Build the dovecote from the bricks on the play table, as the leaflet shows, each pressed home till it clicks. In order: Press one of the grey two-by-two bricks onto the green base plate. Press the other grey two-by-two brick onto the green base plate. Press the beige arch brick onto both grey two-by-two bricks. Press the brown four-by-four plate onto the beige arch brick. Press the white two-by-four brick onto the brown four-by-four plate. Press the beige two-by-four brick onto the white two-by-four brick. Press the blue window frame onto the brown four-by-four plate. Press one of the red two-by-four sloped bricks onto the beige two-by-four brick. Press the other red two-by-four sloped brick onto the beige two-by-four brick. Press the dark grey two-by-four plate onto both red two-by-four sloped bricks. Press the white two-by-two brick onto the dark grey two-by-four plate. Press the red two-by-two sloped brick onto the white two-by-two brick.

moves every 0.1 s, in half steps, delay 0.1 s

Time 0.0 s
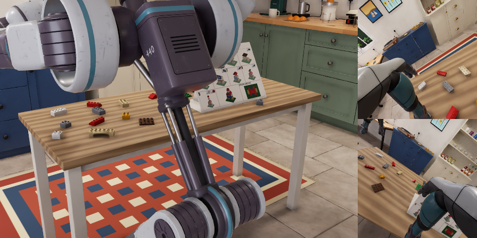C521 R532588638500600501440499580119t521486652i530630654m506630655e595448559 L399590632500600500559500419119t522514652i530370654m506370654e337559527

hold
R500494500 L500494500e505516502
R500482500e503486497 L500480500e517540504
R500464500e507470495 L500462500e528548507
R500450500e502456493 L500448500501500502500e533536509
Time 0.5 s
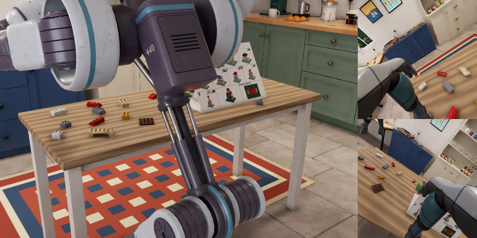C521 R532584638499600501440499580119t521486652i530630654m506630655e595445558 L399586632500600500559500419119t522514652i530370654m506370654e340565528

R502442499e492446490 L500442500e534524511
R500446500501500502500e496450491 L502448499e533512509
R500450500e499452496 L500452500e530504506
R500458500e503456503 L500458500e529498502
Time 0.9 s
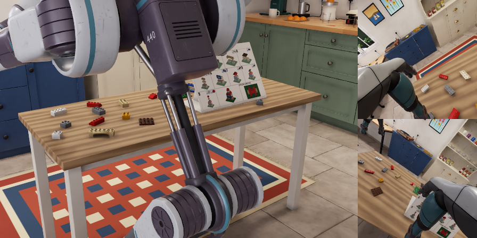C521 R532572638499600501440498580119t521486652i530630654m506630655e594435557 L399573632499600501559501419119t522514652i530370654m506370654e346568530

R500458500e506458504 L501458502e530498501
R500462500e511460507 L500462500e537504501
R500468500499500498500e522470513 L502474499e542512497
R500486500e523486517 L502492499e542528497
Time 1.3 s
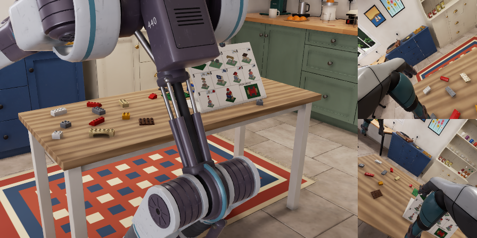C521 R532565638499600501440499580119t521486652i530630654m506630655e596427558 L399566632499600501559501419119t522514652i530370654m506370654e353568530

R500500500e513498512 L503504501498500501500e530530500
Re500502504
L498498501500500500500
hold
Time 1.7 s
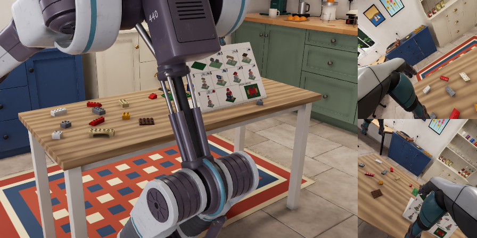C521 R532566638500600501440499580119t521486652i530630654m506630655e598427560 L399567632500600500559500419119t522514652i530370654m506370654e357572530

L499498498
hold
B501498499
B502495498
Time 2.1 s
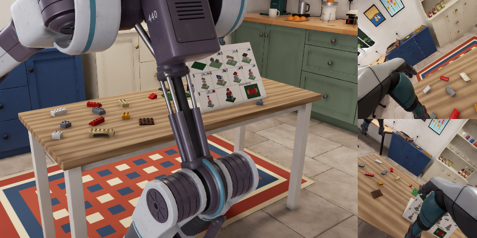C521 R532565638500600501440499580119t521486652i530630654m506630655e598427560 L399567632500600500559500419119t522514652i530370654m506370654e357572530

B503491496
B504488494
B506485492
B507482491
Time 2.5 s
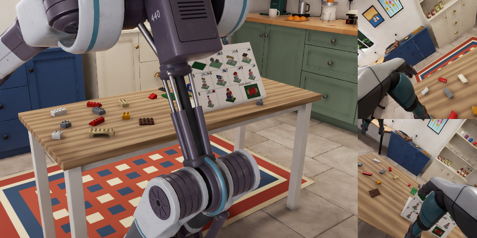C521 R538565642500600501441499581119t521486652i530630654m506630655e602427562 L405567638500600500558500418119t522514652i530370654m506370654e361572536

B508479490
B509476489
B511473487
B511470486
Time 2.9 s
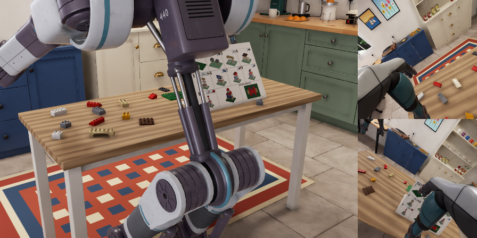C521 R547565648500600501443499582119t521486652i530630654m506630655e610427567 L414567648500600500555500417119t522514652i530370654m506370654e368572549

B512468485
B513466484
B514464483
B514462482
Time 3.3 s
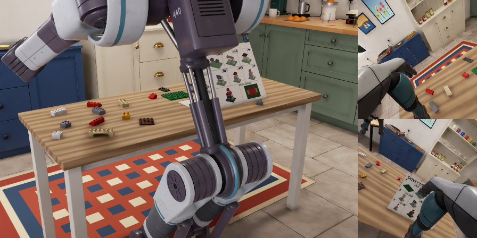C521 R563565658500600501447499585119t521486652i530630654m506630655e621427574 L430567664500600500551500414119t522514652i530370654m506370654e379572567

B514461481
B515460480
B515459480
B516458480
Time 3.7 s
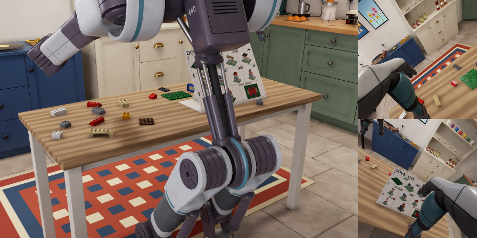C521 R582565668500600501452499588119t521486652i530630654m506630655e636427581 L450567682500600500547500412119t522514652i530370654m506370654e393572587

B516457480
L500500500 B516457480
B516457480
B516457480
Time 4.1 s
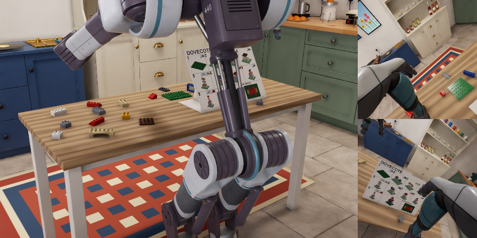C521 R602565679500600501457499590119t521486652i530630654m506630655e651427589 L471567700500600500542500409119t522514652i530370654m506370654e409572608

B515458480
B515459480
B515460481
B514462481
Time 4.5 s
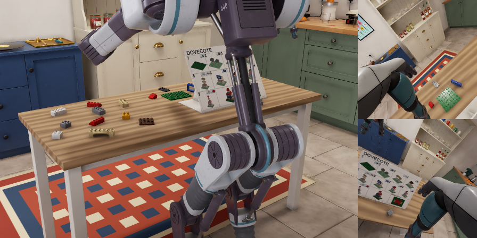C521 R623565687500600501462499593119t521486652i530630654m506630655e667427595 L493567715500600500537500407119t522514652i530370654m506370654e426572628

B514463482
B513465483
B512467485
B511470486
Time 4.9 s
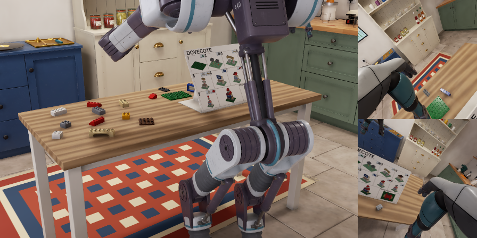C521 R643565694500600501467499594119t521486652i530630654m506630655e680427599 L515567730500600500532500405119t522514652i530370654m506370654e442572644

B511472487
B510475488
B509477489
B507480490
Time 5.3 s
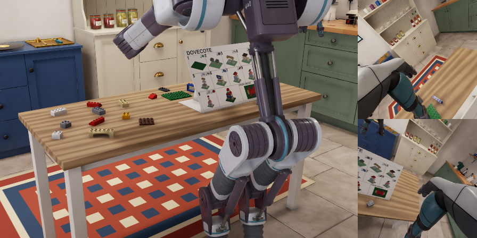C521 R656565699500600501470499595119t521486652i530630654m506630655e690427602 L529567738500600500528500404119t522514652i530370654m506370654e453572655

B506483492
B505487494
B504490495
B503494497
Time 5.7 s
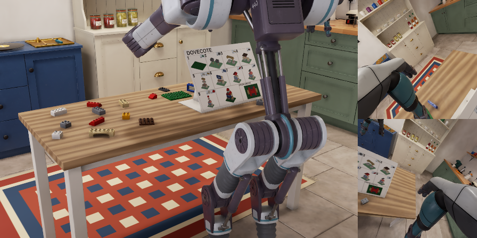C521 R662565700500600501472499596119t521486652i530630654m506630655e696427604 L536567741500600500527500404119t522514652i530370654m506370654e460572661

hold
hold
hold
hold
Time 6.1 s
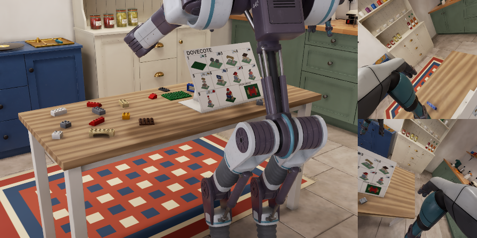C521 R662565700500600501472499596119t521486652i530630654m506630655e696427604 L536567742500600500527500404119t522514652i530370654m506370654e461572661

hold
hold
hold
hold
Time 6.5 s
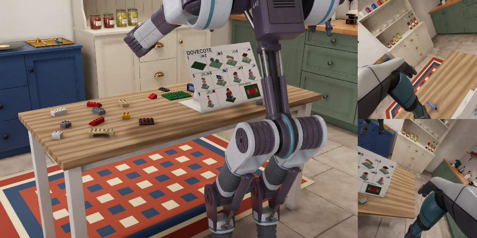C521 R663565700500600501472499596119t521486652i530630654m506630655e696427604 L536567742500600500527500404119t522514652i530370654m506370654e461572661

hold
hold
Li498500500m500512500
Li496500500m500541491
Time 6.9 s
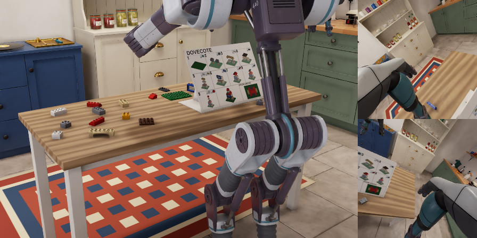C521 R663565700500600501472499596119t521486652i530630654m506630655e696427604 L536567742500600500527500404119t522514652i529370654m506373655e461572661

Li493500499m501566465
Li494500499m502557445
Li497500500m501530456
Li498499500m500508480
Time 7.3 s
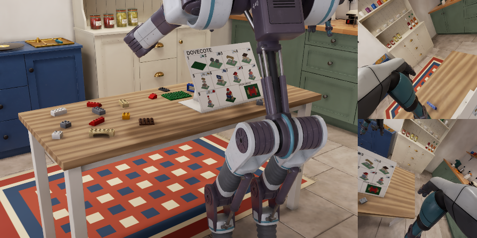C521 R663565700500600501472499596119t521486652i530630654m506630655e696427604 L536567742500600500527500404086t522514652i523370653m508444600e461572661

Li499500500m501503491
Lm501501493
L505500496t500498501i499502501
L520496484500502500500t500494501i500504501m500500498e491482505
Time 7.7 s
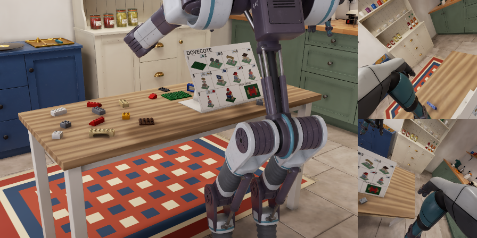C521 R663565700500600501472499596119t521486652i530630654m506630655e696427604 L536567742500600500527500404084t522514652i522372653m509446593e461572662

L539492468500506500500t500491501i500507501e485460512
L566486449500510500500t500489501i500509501e482436522
L588490433500512500500t500489501i500509500e488422530
L603498421502512499500i500510500e494406536
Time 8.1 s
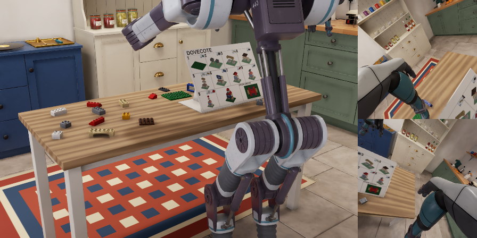C521 R663565700500600501472499596119t521486652i530630654m506630655e696427604 L551565730499600501520501402063t522499656i522385655m508446593e458561666

L606512419500512500500i500510500e502396540
L605528420499512498500t500499498i500510500e513390540
L600546424499512498500t500495499i500510500e525408538
L593566429499512498500t500492500i500510500e542466531
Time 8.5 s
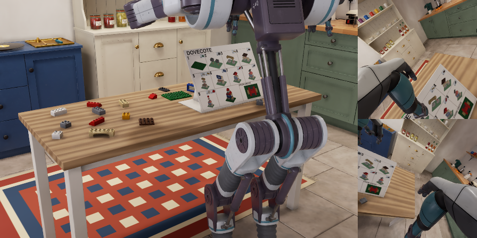C521 R663565700500600501472499596119t521486652i530630654m506630655e696427604 L569571716499600502513503401054t522496653i522397655m508446593e460541673

L587582435497512499500t500490500i500505500e556522524
L579596443497512499500t500489500i500505500e557556515
L571602450499510498500t500490500i500504500e552562506
L562614453499508498500t499500500i500502500e545568500
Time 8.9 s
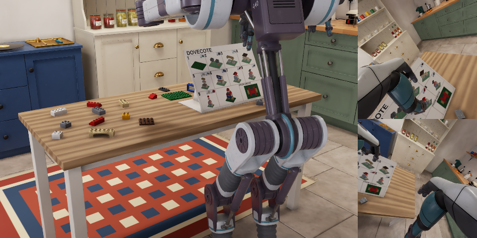C521 R663565700500600501472499596119t521486652i530630654m506630655e696427604 L585589705499600502505502400038t522483653i522404655m508446593e472548677

L553618459499508498500t500492499i501511499m500500498e538568494
L546624463500508500500t500499500i500501500m501500500e533570490
L540622470502508499500t500496500m500500501e529566485
L533620475502506499500i499496500e524574478
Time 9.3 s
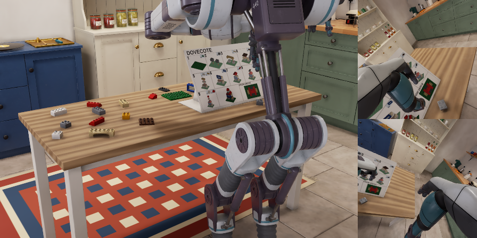C521 R663565700500600501472499596119t521486652i530630654m506630655e696427604 L595613697499600502500502400033t522480653i522407655m509446592e479562676

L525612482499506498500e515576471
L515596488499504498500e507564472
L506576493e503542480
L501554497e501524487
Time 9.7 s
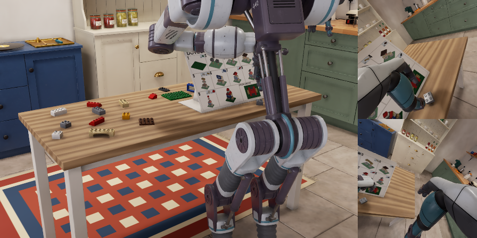C521 R663565700500600501472499596119t521486652i530630654m506630655e696427604 L599633694500600502497502400032t521479653i522406654m508446593e482574671

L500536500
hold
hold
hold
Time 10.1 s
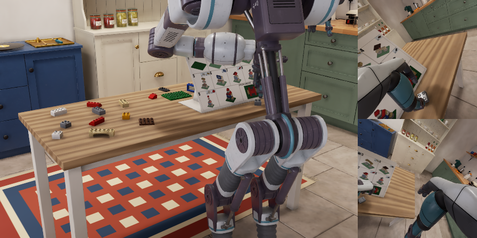C521 R663565700500600501472499596119t521486652i530630654m506630655e696427604 L599638694500600502497502400032t521479653i522406654m508446593e482576670

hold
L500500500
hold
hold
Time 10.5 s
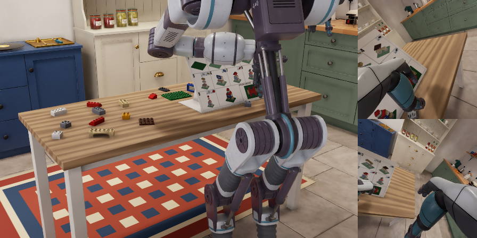C521 R663565700500600501472499596119t521486652i530630654m506630655e696427604 L599638694500600502497502400032t521479653i522406654m508446593e482576670

hold
L489480500
L477458500
L458426503e457458505
L445406501e445444506
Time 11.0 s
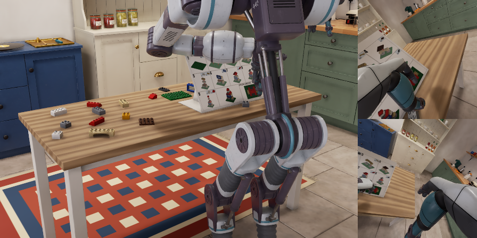C521 R663565700500600501472499596119t521486652i530630654m506630655e696427604 L596632694500600502497502400032t521479653i522406654m508446593e477572670

L435388503e433434504
L427386506e428432497
L421386511500502500500e422428491
L416390515e416426482
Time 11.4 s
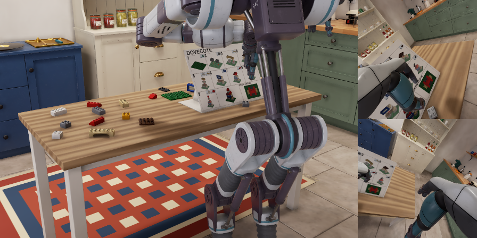C521 R663565700500600501472499596119t521486652i530630654m506630655e696427604 L583610695501600502497502400032t521479653i522406654m508446593e463559669

L410396517498502501500e413428473
L405400521498502501500e409426462
L398410524498504501500e404432449
L392418530e401436435
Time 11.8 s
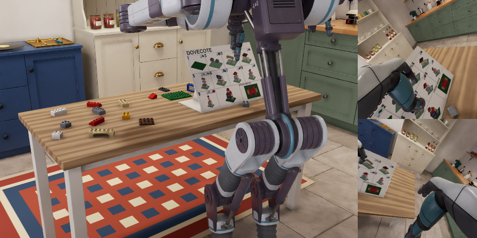C521 R663565700500600501472499596119t521486652i530630654m506630655e696427604 L564590698501600502495502400032t521479653i522406654m508446593e444544662

L386432532500504500500e400446422
L379444535500504500500e402452411
L374464535498506501500e404466399
L369474539500506500500e412474392
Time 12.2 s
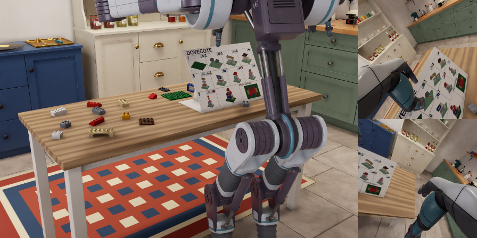C521 R663565700500600501472499596119t521486652i530630654m506630655e696427604 L541577705500600502492502400032t521479653i522406654m508446593e424535644

L368494535500508500500e422484388
L367508533500508500500e430494387
L367522527500508500500e441498388
L367532520502508499500e450498389
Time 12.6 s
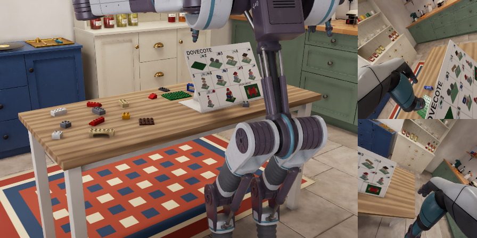C521 R663565700500600501472499596119t521486652i530630654m506630655e696427604 L515576712500600502487502401032t521479653i522406654m508446593e410533622

L368538511502508499500e453498387
L368538502500508500500e462498394
L369538492500510500500e469496394
L370540483500510500500e473492395
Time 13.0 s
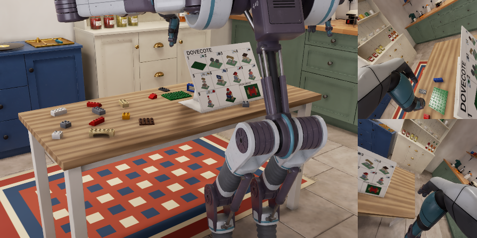C521 R663565700500600501472499596119t521486652i530630654m506630655e696427604 L485584713500600502479502402032t521479653i522406654m508446593e402532600

L372540471500510500500e477488393
L376540459500510500500e481484394
L378538450500510500500
L383538439500508500500
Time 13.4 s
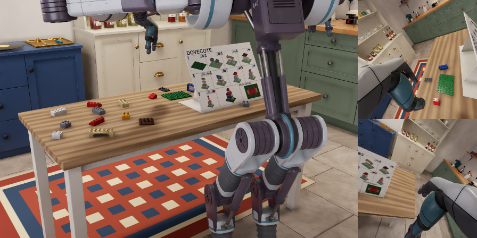C521 R663565700500600501472499596119t521486652i530630654m506630655e696427604 L462592707500600502473502404032t521479653i522406654m508446593e399529578

L389538431500508500500
L394540422500508500500
L398540417500508500500
L402540411500508500500
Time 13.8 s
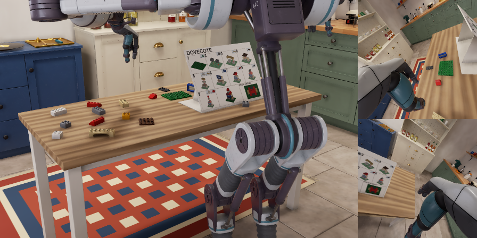C521 R663565700500600501472499596119t521486652i530630654m506630655e696427604 L440599693501600502468502405032t521479653i522406654m508446593e399525557

L407540407500508500500
L412540403498508501500
L415538399498508501500
L419538398498508501500
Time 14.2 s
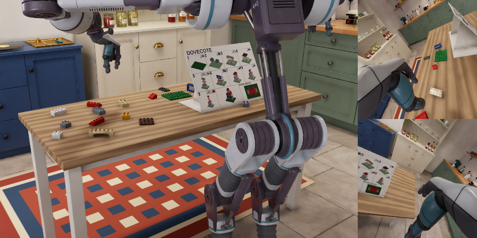C521 R663565700500600501472499596119t521486652i530630654m506630655e696427604 L420608671501600502462502408032t521479653i522406654m508446593e402519540

L422538395500508500500e521474430
L423540392500506500500
L427538391500506500500
L430540387498506501500
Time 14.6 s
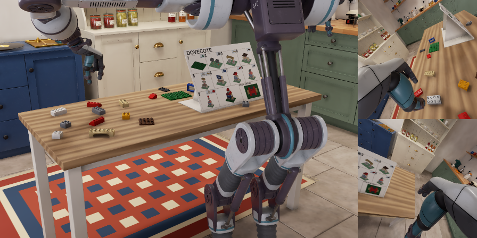C521 R663565700500600501472499596119t521486652i530630654m506630655e696427604 L404616650501600503458503409032t521479653i522406654m508446593e407514526

L432540387498506501500
L434540388498506501500
L440540392498506501500e522498456
L446542401
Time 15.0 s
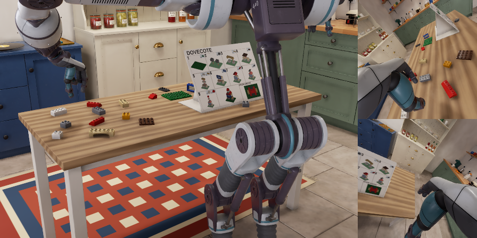C521 R663565700500600501472499596119t521486652i530630654m506630655e696427604 L393623630501600502454502411032t521479653i522406654m508446593e411511516

L461550425498504501500
L477558455
L491552482
L496540495
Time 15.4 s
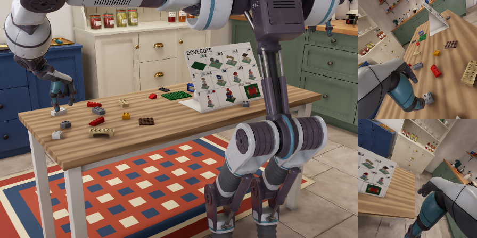C521 R663565700500600501472499596119t521486652i530630654m506630655e696427604 L385635616501600502452502412032t521479653i522406654m508446593e412514515

L500522500
L500508500500500500500
hold
hold
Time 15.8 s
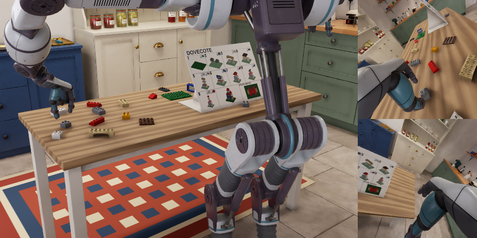C521 R663565700500600501472499596119t521486652i530630654m506630655e695427604 L385637616501600502452502412032t521479653i522406654m508446593e411514517

hold
hold
hold
L502512499t500496500i500503500
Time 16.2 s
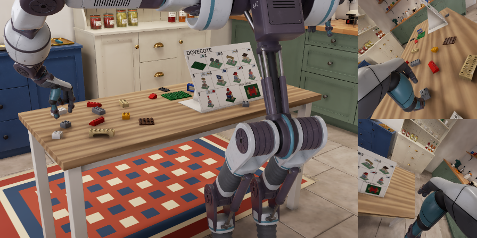C521 R663565700500600501472499596119t521486652i530630654m506630655e696427604 L385637616501600502452502412032t521478653i522406654m508446593e411514517

L504526500500502500500t500494500i500504500
L503540501t500495500i500504500
L501544502500502500500t501493499i501507499m500500499
L500536500t500499500i500501500m500499500
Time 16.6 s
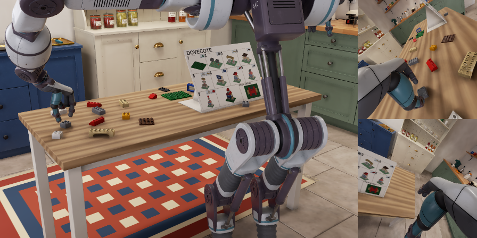C521 R663565700500600501472499596119t521486652i530630654m506630655e696427604 L386644616501600502451502413024t522472653i522411654m508446593e409517520

L500526500t500497500i500503500m500500499
Lt500502500i500499500m500500501
L502504499i500499500
hold
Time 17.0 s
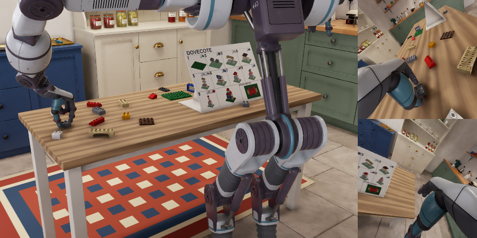C521 R663565700500600501472499596119t521486652i530630654m506630655e695427604 L386648616501600502451502413023t522472653i522412654m508446593e408518522

Lt500501500
hold
Lt500497500i500502500
Lt500495500i500504500
L500502500
Lt499496500i500504500
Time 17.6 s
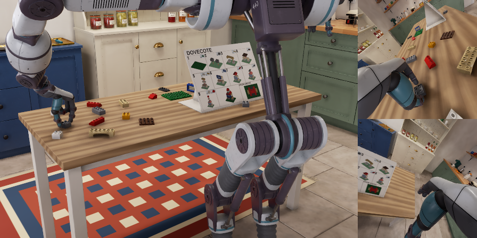C521 R663565700500600501472499596119t521486652i530630654m506630655e696427604 L386648616501600502451502413019t522469653i522414654m508446593e408518522

Lt499497500i500503500
Lt500497500i501504500
Lt500496500
Lt500498500m500500499
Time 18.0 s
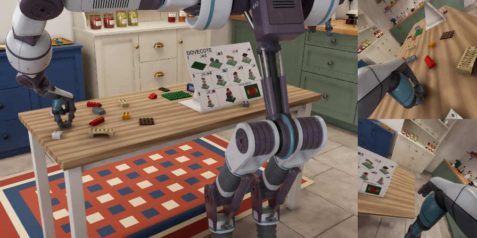C521 R663565700500600501472499596119t521486652i530630654m506630655e696427604 L386648616501600502451502413015t521466653i523417655m508446593e408518522

Lt501489497i501511497m500500497
Lt502480494i503520494m500501496
Lt502477493i503522493m500500496
Lt502477493i503523493m500500496
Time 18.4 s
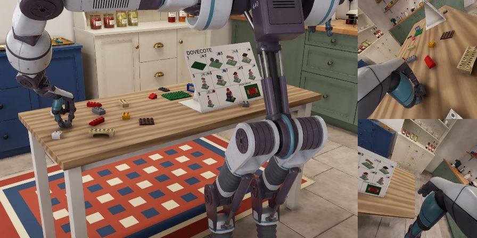C521 R663565700500600501472499596119t521486652i530630654m506630655e696427604 L386648616501600502451502413011t521464653i523418654m509446589e408518522

Lm500500496
Lm500500496
L500486500m500500496
L500466500
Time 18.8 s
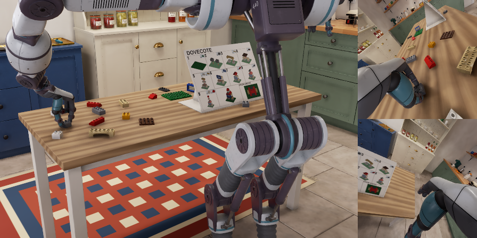C521 R663565700500600501472499596119t521486652i530630654m506630655e696427604 L386646616501600502451502413012t521464653i523418654m509446584e408518522

L514452514500502500500m500500496
L540448538500506500500
L568458566500508500500
L585476583500510500500t503477493m500499498
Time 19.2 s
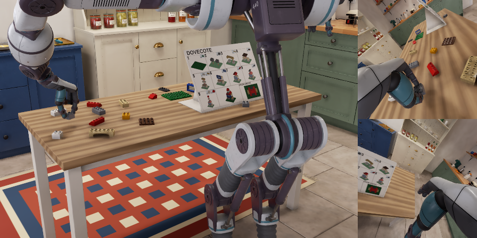C521 R663565700500600501472499596119t521486652i530630654m506630655e696427604 L395637625501600502448502415012t521464653i523418654m509446580e409515520

L595494593500510500500
L596498596500510500500
L595498594499510498500
L595496594499512498500
